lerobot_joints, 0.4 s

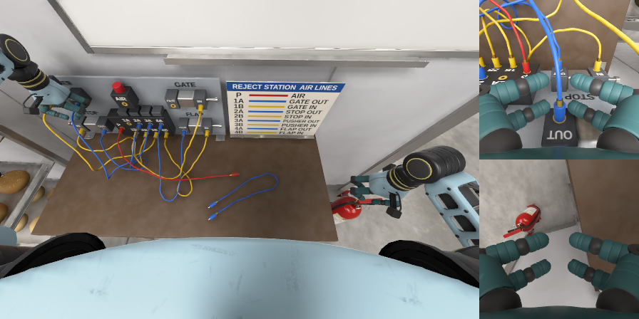R joints -39 51 25 131 55 -95 -55, 288 -385 131, 0 0 -100, 29 96 0, 20, tips 19 -18 109, 19 18 109, -19 18 109, -19 -18 109. L joints 87 60 -97 46 96 -80 -104, 522 563 209, 2 0 -100, 0 100 0, 20, tips 19 18 109, 19 -18 109, -19 -18 109, -19 18 109. Torso joints 836. Base. Head 1 62. Camera 117 2 677, 47 1 -88, 2 -100 0
{"right_j1.pos": -38.5, "right_j2.pos": 51.3, "right_j3.pos": 25.1, "right_j4.pos": 130.6, "right_j5.pos": 55.2, "right_j6.pos": -94.9, "right_j7.pos": -55.2, "right_grip.pos": 18, "right_thumb_x.pos": 18.6, "right_thumb_y.pos": -17.9, "right_thumb_z.pos": 109.1, "right_index_x.pos": 18.6, "right_index_y.pos": 17.9, "right_index_z.pos": 108.9, "right_middle_x.pos": -18.6, "right_middle_y.pos": 17.9, "right_middle_z.pos": 108.9, "right_ring_x.pos": -18.6, "right_ring_y.pos": -17.8, "right_ring_z.pos": 109.0, "left_j1.pos": 86.6, "left_j2.pos": 59.9, "left_j3.pos": -96.9, "left_j4.pos": 45.7, "left_j5.pos": 95.9, "left_j6.pos": -80.4, "left_j7.pos": -104.5, "left_grip.pos": 18, "left_thumb_x.pos": 18.6, "left_thumb_y.pos": 18.4, "left_thumb_z.pos": 109.2, "left_index_x.pos": 18.6, "left_index_y.pos": -18.1, "left_index_z.pos": 109.0, "left_middle_x.pos": -18.6, "left_middle_y.pos": -18.3, "left_middle_z.pos": 109.2, "left_ring_x.pos": -18.6, "left_ring_y.pos": 18.2, "left_ring_z.pos": 109.1, "t1.pos": 836.1, "forward.pos": 0.0, "left.pos": 0.0, "turn_left.pos": 0.0, "pan.pos": 1.3, "tilt.pos": 61.8}

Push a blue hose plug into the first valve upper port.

{"right_j1.pos": -38.8, "right_j2.pos": 51.1, "right_j3.pos": 25.4, "right_j4.pos": 130.8, "right_j5.pos": 55.1, "right_j6.pos": -94.9, "right_j7.pos": -55.3, "right_grip.pos": 18, "right_thumb_x.pos": 18.6, "right_thumb_y.pos": -18.4, "right_thumb_z.pos": 108.6, "right_index_x.pos": 18.6, "right_index_y.pos": 18.2, "right_index_z.pos": 109.1, "right_middle_x.pos": -18.6, "right_middle_y.pos": 18.2, "right_middle_z.pos": 109.1, "right_ring_x.pos": -18.6, "right_ring_y.pos": -18.3, "right_ring_z.pos": 109.1, "left_j1.pos": 91.3, "left_j2.pos": 71.6, "left_j3.pos": -96.1, "left_j4.pos": 65.0, "left_j5.pos": 92.4, "left_j6.pos": -84.4, "left_j7.pos": -96.3, "left_grip.pos": 18, "left_thumb_x.pos": 18.6, "left_thumb_y.pos": 18.3, "left_thumb_z.pos": 108.6, "left_index_x.pos": 18.6, "left_index_y.pos": -18.5, "left_index_z.pos": 108.9, "left_middle_x.pos": -18.6, "left_middle_y.pos": -18.0, "left_middle_z.pos": 109.0, "left_ring_x.pos": -18.6, "left_ring_y.pos": 18.0, "left_ring_z.pos": 109.2, "t1.pos": 836.1, "forward.pos": 0.0, "left.pos": 0.0, "turn_left.pos": 0.0, "pan.pos": 1.2, "tilt.pos": 61.8}
